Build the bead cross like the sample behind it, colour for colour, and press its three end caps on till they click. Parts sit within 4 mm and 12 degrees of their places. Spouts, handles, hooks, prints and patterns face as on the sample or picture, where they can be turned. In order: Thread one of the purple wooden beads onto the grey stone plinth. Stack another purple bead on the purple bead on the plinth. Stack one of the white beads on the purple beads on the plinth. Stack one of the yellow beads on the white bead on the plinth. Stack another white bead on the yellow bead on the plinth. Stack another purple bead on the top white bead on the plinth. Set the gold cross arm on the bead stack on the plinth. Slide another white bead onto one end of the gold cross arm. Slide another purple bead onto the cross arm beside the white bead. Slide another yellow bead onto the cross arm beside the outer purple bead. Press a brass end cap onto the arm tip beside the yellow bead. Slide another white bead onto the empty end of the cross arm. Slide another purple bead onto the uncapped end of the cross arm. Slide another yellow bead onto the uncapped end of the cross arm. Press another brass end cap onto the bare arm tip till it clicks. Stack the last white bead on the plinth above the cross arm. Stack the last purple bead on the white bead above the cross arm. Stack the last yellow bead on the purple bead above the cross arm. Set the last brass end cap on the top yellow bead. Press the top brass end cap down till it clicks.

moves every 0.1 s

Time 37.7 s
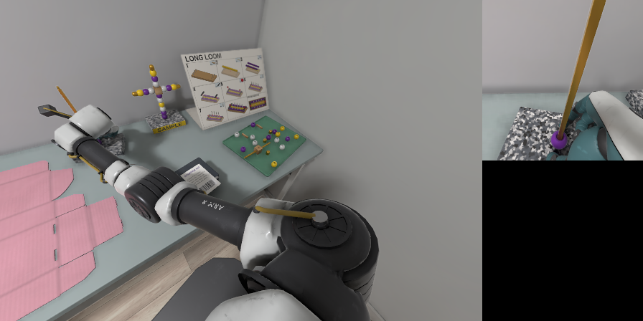C548 R376626363455589492482500598021t515522624i515572626m506543570r490541562l478541556e464590291 E449543

Rm500500502r500500502
Rm500500502r500500502l500500502
R505496499m500501502r500500502
R514493501l500499501
R526492505499499499500r500499501
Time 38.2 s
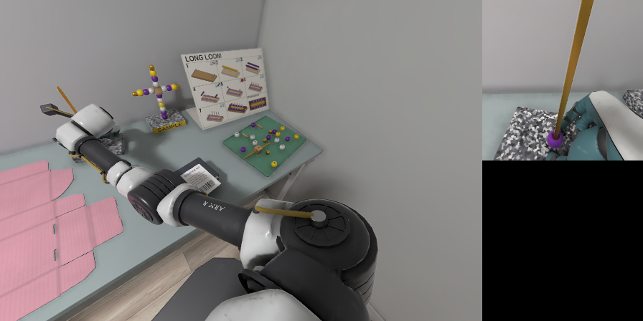C548 R377625363455589492482500598022t515521624i515573626m506543574r490541565l478541558e466593290 E449543

R535490511496497496500r500499501
R542490516493495494500l501499501
R546491519491493493500
R549494518489492493500
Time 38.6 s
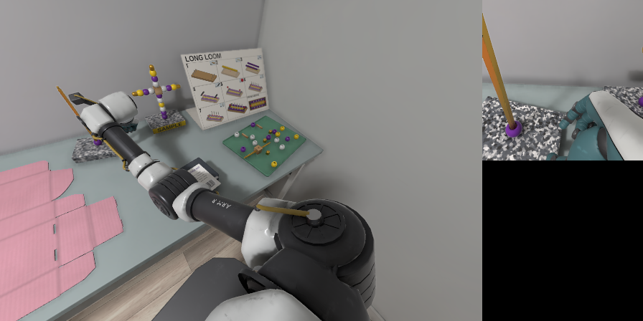C548 R393622368461591483477508597022t515521624i515573626m506544574r490540566l478539559e473597298 E449543

R550494516489491494500
R551494513490490495500
R552494511490490496500
R552494508491489498500
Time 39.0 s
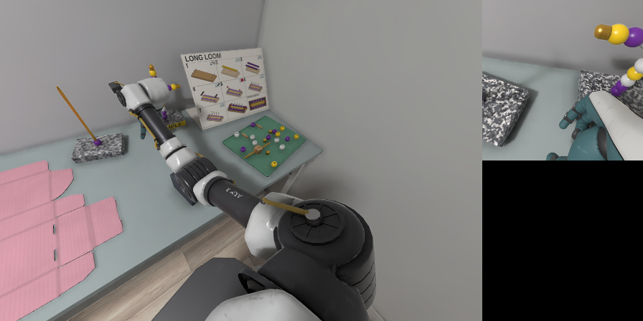C548 R418620375473589462464527589022t515521624i515573626m506544574r490540566l479539559e485598310 E449543

R553494507492488500500
R553495505493488501500
R553496503493488502500
R553497502494487503500
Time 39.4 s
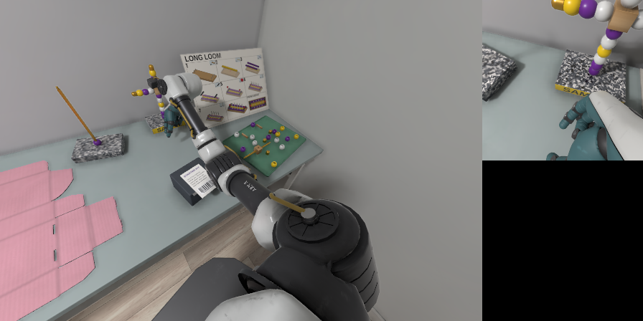C548 R441619377481584449449536578022t515521624i515573626m506544574r490540566l479539559e503601320 E449543

R553497501495486504500
R552497500496486506500
R552497499497486507500
R554498498499486507500
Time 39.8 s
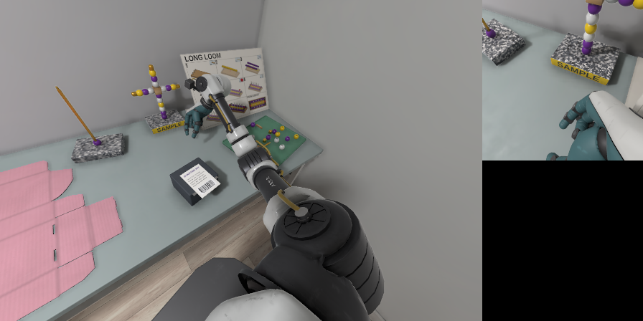C548 R464618378486579441431535563022t515521624i515573626m506544574r490540566l479539559e527600326 E449543

R553499498500486508500
R553500497500485509500
R553501497501485510500
R551502497501485511500
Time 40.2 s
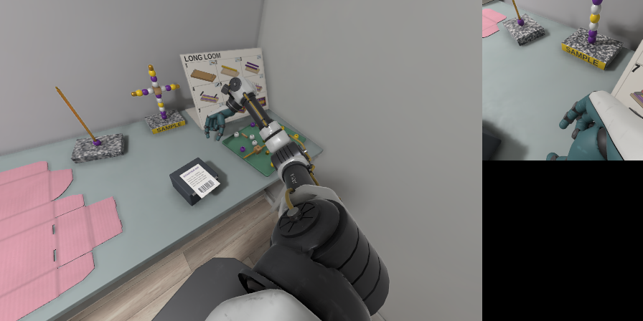C548 R487619377490579439415525546022t515521624i515573626m506544574r490540566l479539559e552593327 E449543

R550503497502485511500
R548505497503485511500
R547507498504485511500
R541510498504487510500
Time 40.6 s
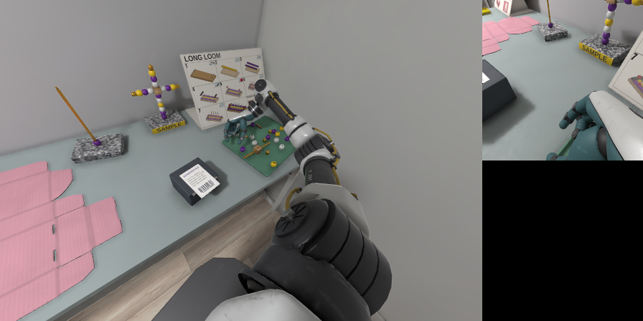C548 R506621377490579440405510529022t515521624i515573626m506544574r490540566l479539559e566583326 E449543

R530515498503490507500
R519518498502493504500
R508519497
R502515497
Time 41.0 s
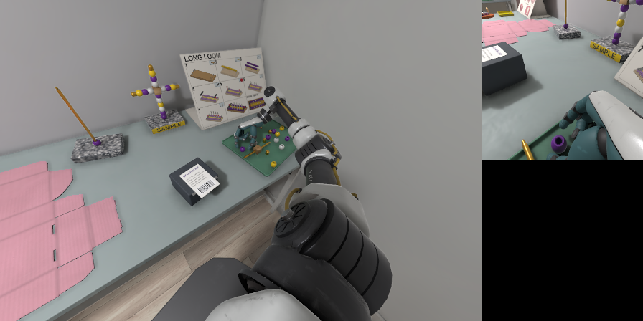C548 R517630377490581442401500516022t515521624i515573626m506544574r490540566l479539559e565584326 E449543

hold
hold
R500497498
hold
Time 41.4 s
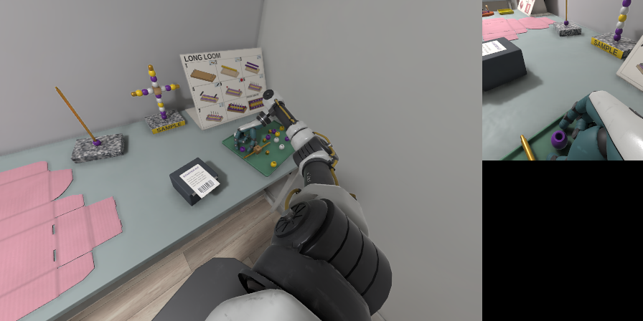C548 R517632377491581442401500516022t515521624i515573626m506544574r490540566l479539559e564586326 E449543

hold
R500498498
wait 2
R500498498t500505500i500494500
hold
Ri500494500
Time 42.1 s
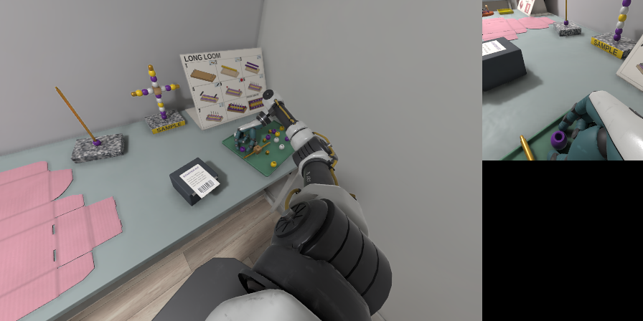C548 R517632377491581442401500516016t515525624i515568626m506544574r490540566l479539559e564586326 E449543

Rt500504500i500495500
Rt500499500i500498500
Rt500508499i501491498m500500499r500500499l500500499
Rt500502500i500499500m500500501r500501500l500500501
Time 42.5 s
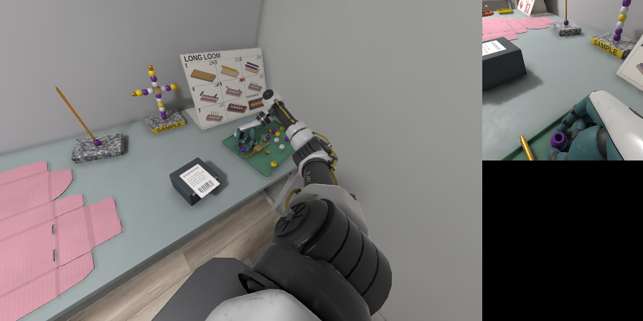C548 R517632377491581442401500516010t515528624i516563625m506544574r490540566l479539559e564586326 E449543

Rt500506498i500493498m500500499r500500499l500500499
Rt501512497i502487496m500500497r500500497l500500498
Rt501511497r500500497l501500497
R500493497i502488497m500500497r500500497
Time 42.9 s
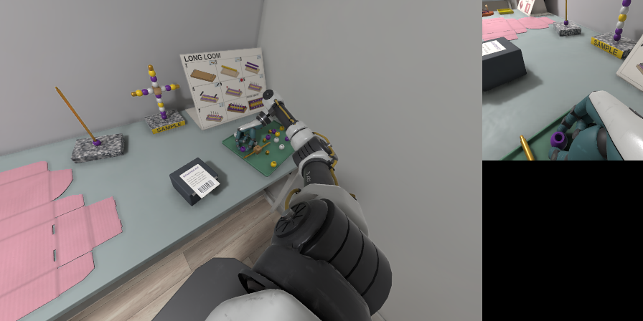C548 R517632377491581442401500516009t515529624i516562625m506544571r490540563l479539557e564586326 E449543

R499484497t501510498i501490497m500500497r500500497l501501497
R493474497500501501500t501508498i501492498m500500497
R481467497500504501500t501506498i501494498m500500497r500500497l500500498
R469466496500507500500t500504499i500496499m500500497r500501497l500500498
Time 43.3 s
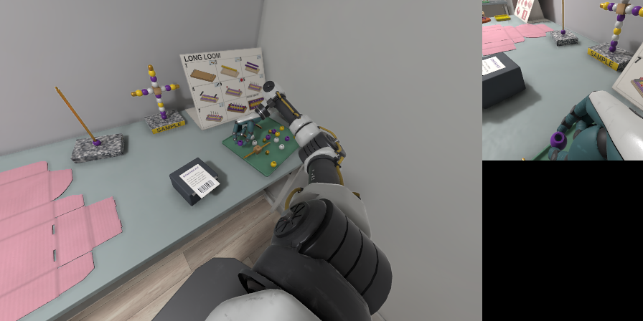C548 R511621376488581442402500520010t515528624i516562625m506544568r490540560l479540554e567581326 E449543

R461468494500508500500t500503499i500497499r500501498l500501499
R457471494500509500500t500504499i500496499m500500499r499502500
R455473495500509500500
R454474495500509501500t501507499i501494499r500501500
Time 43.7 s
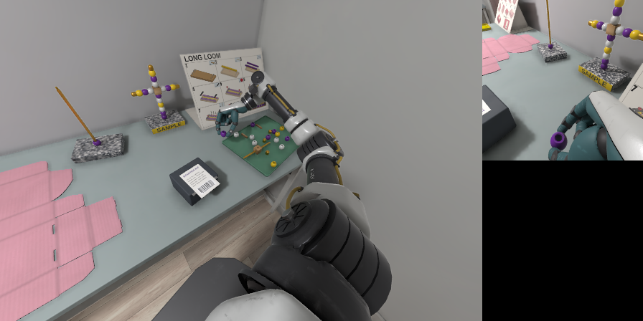C548 R495611375482581444405501531010t515528624i515563625m507544566r490541559l479541553e566581327 E449543

R453475495501509501500i501493498m500500499r500501499l500500499
R453476495501509500500t501507499r500501498
R453477494500509500500t500505499i501494498
R453478494500510500500t500504499i500496499r499500500
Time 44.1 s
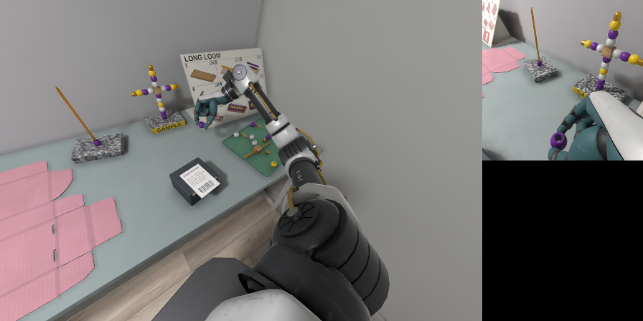C548 R472600373474581447411500545010t515528624i515562625m507544565r490542558l478541553e554589329 E449543

R453479495500509500500t500503499i500497499m500500501r500499502l501500501
R453479495500509501500i500498500m500500503l501499502
R452479494500509501500t500503500r500499503l501499503
R452479494501509500500t500505499i500496499m500500503
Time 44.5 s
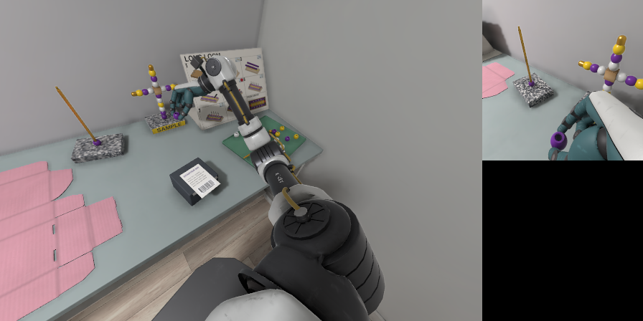C548 R451591372466580451418500557011t515528624i515563626m507544568r490541561l479540555e533596329 E449543

R451479494501509500500t500504500i501495499m500500501l500500501
R452480494500509500500t500503500
R452480494500509500500i500497499m500500501
R452480495501509500500t500502499r500500501l500500501
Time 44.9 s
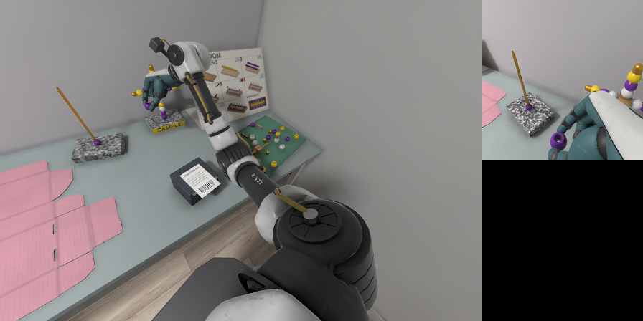C548 R430583370460580456426500567011t515528625i515563625m507544569r490541561l478540555e507596325 E449543

R451480495501509500500i500498499m500500502r500500502
R451481494500509500500i500498500m500500502l501500502
R452481494501509500500
R452480495501510500500t501504499i501495499
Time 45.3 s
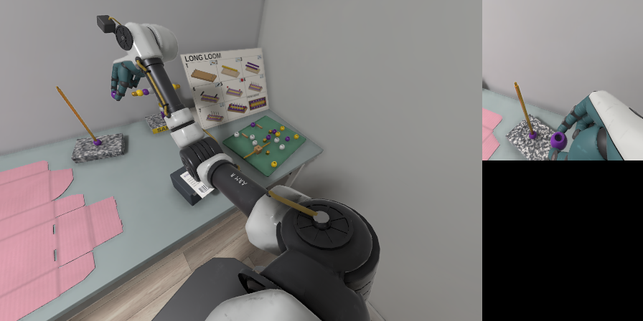C548 R408576368455581461435500576011t515528624i515563626m507544571r490541563l479540557e485587317 E449543

R452480495501510500500t501503500i501496499
R453481495501509500500l500500499
R455482495501508500500t500502500i500498499
R463484496501508500500
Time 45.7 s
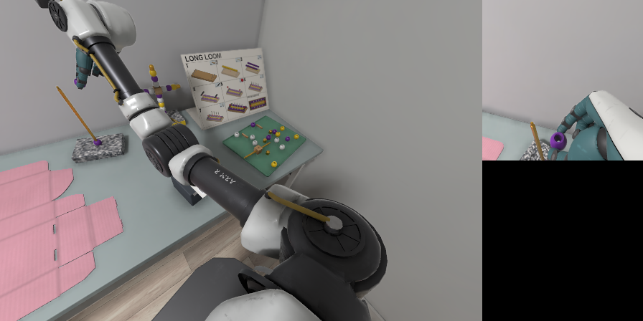C548 R388568367451581468445500584011t515527625i516563625m507544571r490541563l479540557e471573310 E449543

R472487497500506500500i500498500l500500501
R484492498500504501500m499500501r500499501
R494496499t500502500i500498500
hold
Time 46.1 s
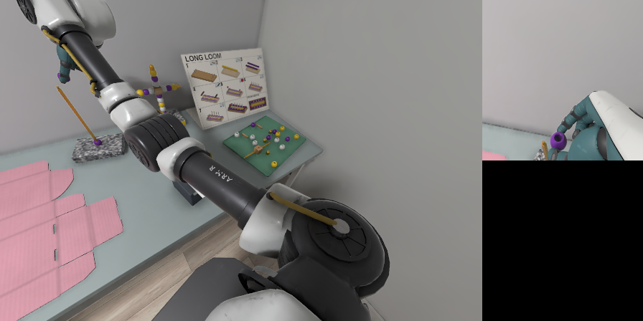C548 R382566367449581470449500586011t515527625i515563626m506544572r490540564l478540558e467565307 E449543

Rm500500501l501500501
Rr500500501
hold
R499498497t500501499
R493499494
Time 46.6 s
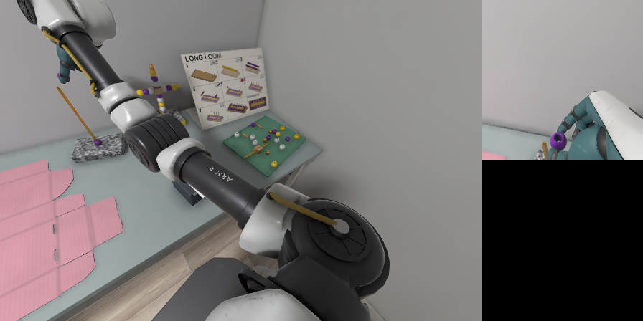C548 R381566367449581470449500586011t515527625i515563626m506543572r490540565l479540559e466565306 E449543

R486500490
R486503490m500500501
R490507492t500502500
R496510496
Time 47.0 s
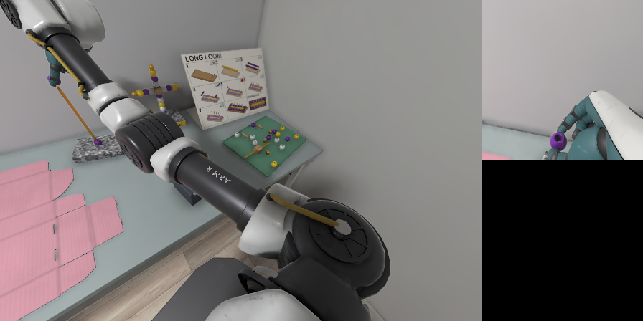C548 R376568364449581470449500586011t515527624i515563626m506543573r490540565l479540559e464563304 E449543

R500513498
R501520499
R500528498
R500537498
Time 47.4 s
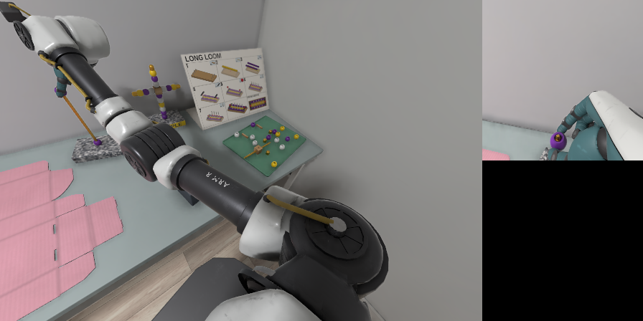C548 R376575364449581470449500586011t515527624i515563626m506543573r490540565l479540559e465570303 E449543

R501540498
R501543498
R501542498
R501543498
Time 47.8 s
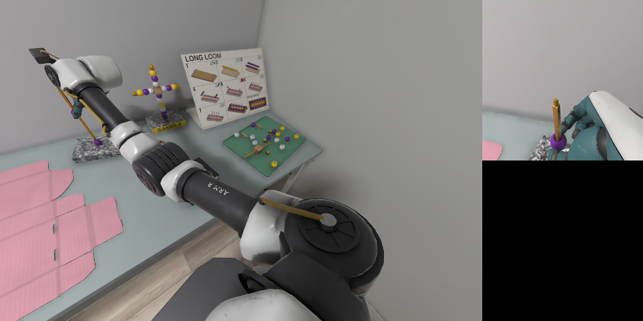C548 R376596363449581470449500586011t515527624i515563626m506543573r490540565l479540559e467581301 E449543

R501542499
R501541499
R500537498
R500530498
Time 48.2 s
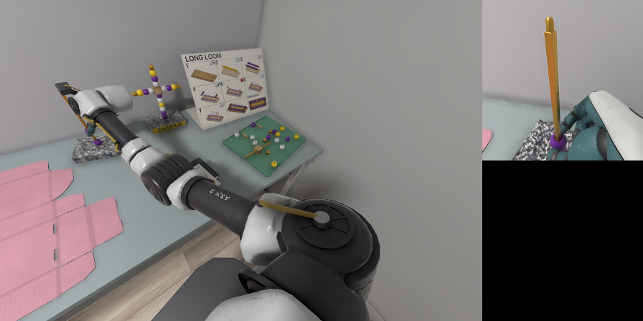C548 R376612363449581470449500586011t515527624i515563626m506543573r490540565l479540559e469588300 E449543

R501520498
R501509498
hold
hold
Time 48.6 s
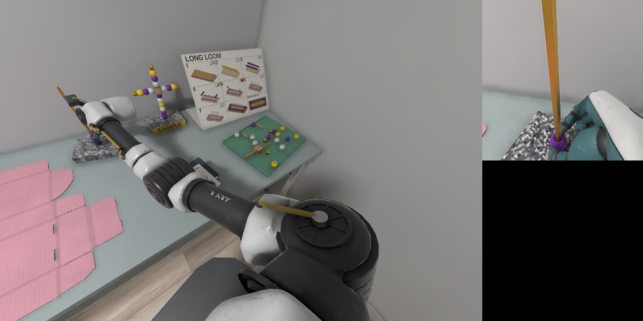C548 R376620363449580470449500586011t515527624i515563626m506543573r490540565l479540559e470590299 E449543

hold
Rt500501500i500499500
Rt500501500i500499500
Rt500498500i500502500
Rt500496500i500504500
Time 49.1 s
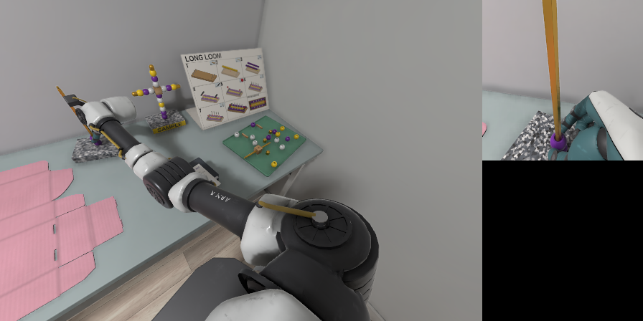C548 R376620363449581470449500586012t515526625i515564626m506543573r490540565l479540559e470590299 E449543

Rt500491500i500511500
Rt500495500i500509500r500500501
Rm500500501l500500501
Ri500501499
hold
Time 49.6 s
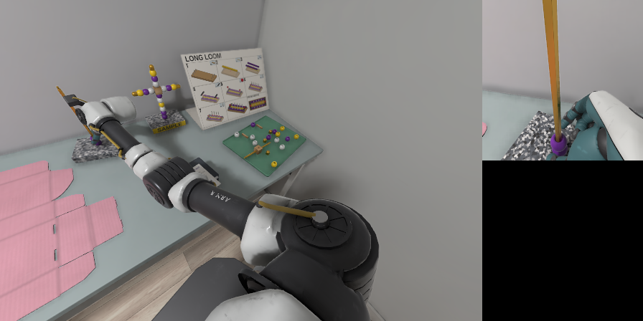C548 R376620363449580470449500586023t515521625i515573625m506544574r490540566l479539559e470590299 E449543

hold
R505496501
R514493506
R524491511499502499500
R535490515497506497500
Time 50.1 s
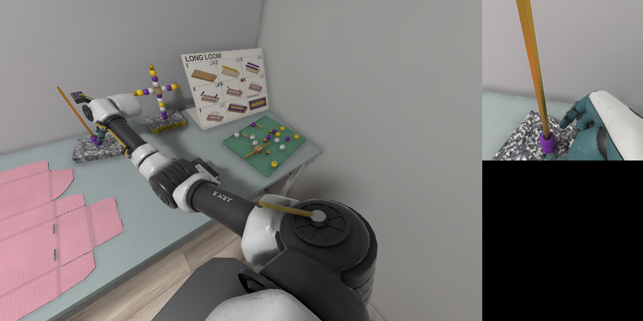C548 R381618366449581470450501587023t515521625i515573625m506544574r490540566l479540560e473593301 E449543

R541490517495511496500
R544491517493514496500
R544491517492516495500
R544490518493517495500
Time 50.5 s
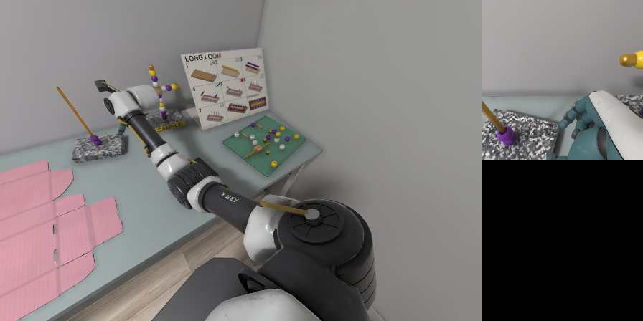C548 R399615374448581473469512594023t515521625i515573625m506544574r490540566l479540560e480600304 E449543

R543489519494517495500
R543490519494517495500
R544489520495518495500
R544490520496518495500
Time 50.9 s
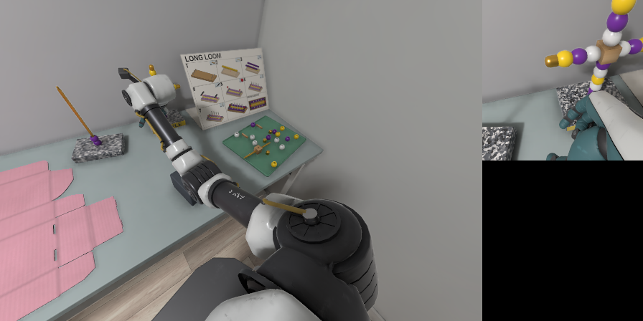C548 R418611384447583480496521598023t515521625i515573625m506544574r490540566l479540560e487602309 E449543

R544490519496518495500
R544490519497518495500
R545490519498518495500
R544491517499518496500
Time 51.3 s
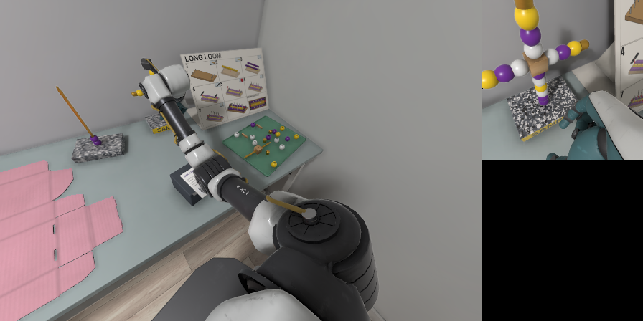C548 R435608392449585488520525595023t515521625i515573625m506544574r490540566l479540560e494601315 E449543

R546492517500519496500
R546493516501519496500
R547494514502518496500
R548496512503518496500
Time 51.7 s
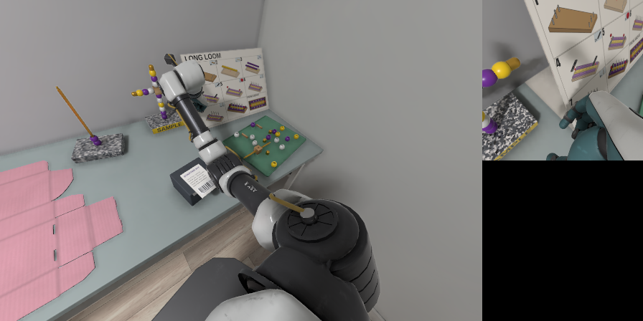C548 R458606401453588505550522584023t515521625i515573625m506544574r490540566l479540560e502602319 E449543

R549498510503518497500
R550501507504518497500
R550504504506518497500
R549508499507518497500
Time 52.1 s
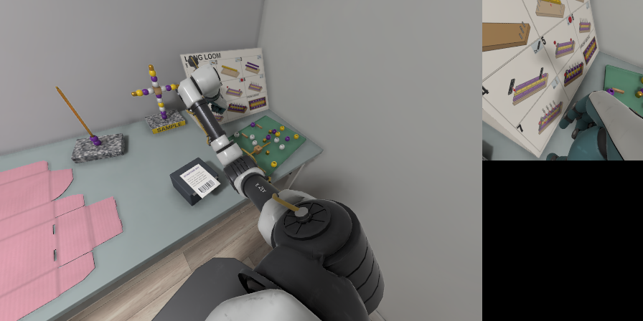C548 R479607406460589523572515568023t515521625i515573625m506544574r490540566l479540560e516606320 E449543

R549512494507518498500
R548516489508517498500
R545520484509516498500
R540523479510515498500
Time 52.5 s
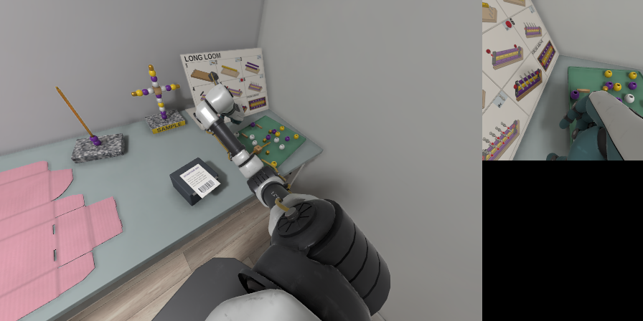C548 R500614403471586542587505548023t515521625i515573625m506544574r490540566l479540560e536613316 E449543

R532522479509513499500
R523517483506509500500
R514510489504506500500
R506504494
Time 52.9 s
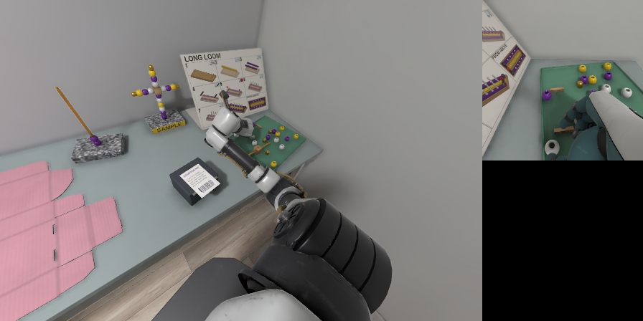C548 R511622396479581555594500535023t515521625i515573625m506544574r490540566l479540560e550617309 E449543

hold
hold
hold
hold
R498502504t500503500i500498500
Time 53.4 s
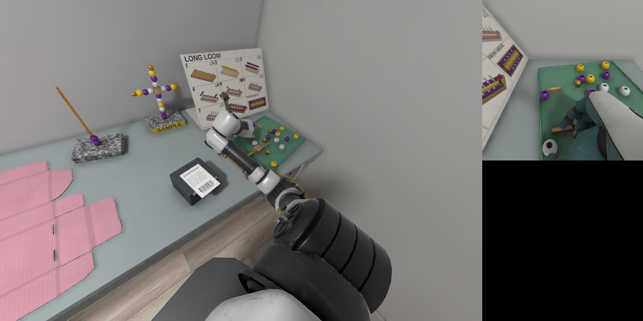C548 R512623396479581555594500535023t515521625i515573625m506544574r490540566l479540560e550617309 E449543

R497507508t501513497i501489498m500500498r500500498l500500499
R496512508t500505499i500497500m500500499r501500500l500499500
R497513506t501514497i501488498m500500498r500500498l500500498
R499512503t499494501i499504501m500500501r500500501l500500501
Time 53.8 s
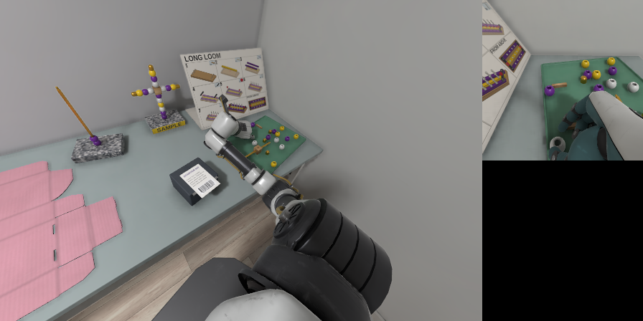C548 R510628400479581555594500535011t516529623i516567625m506543573r490540565l478539559e546619308 E449543

R500510500
R500505499
R500500499t500496501
hold
hold
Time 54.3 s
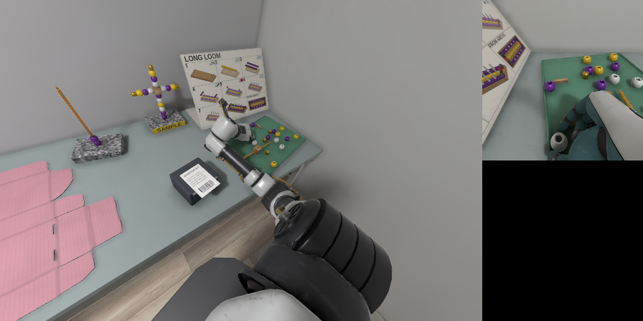C548 R510631400479581555594500535018t515524624i515570625m506544574r490540566l478539560e546620307 E449543

Rt501505500i500496500
hold
Rt500505500i500496500
Rt500503499
